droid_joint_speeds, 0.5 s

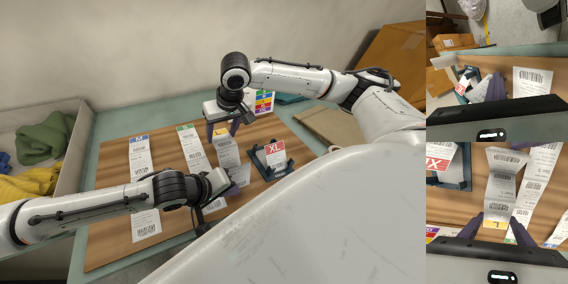R joints 68 61 -67 120 72 -94 69, 438 -279 96, 20 -5 -98, 23 97 0, 77. L joints 74 4 -103 107 59 -40 100, 268 -218 31, -6 -67 -74, 17 72 -67, 0. Torso joints 338. Camera 134 -43 504, 55 -36 -75, -55 -83 0

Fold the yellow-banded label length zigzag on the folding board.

[0.04, 0.06, 0.06, 0.21, 0.10, -0.10, 0.14, 0.42, -0.10, -0.05, 0.08, -0.23, -0.66, -0.11, 0.31, 1.00, -0.001]
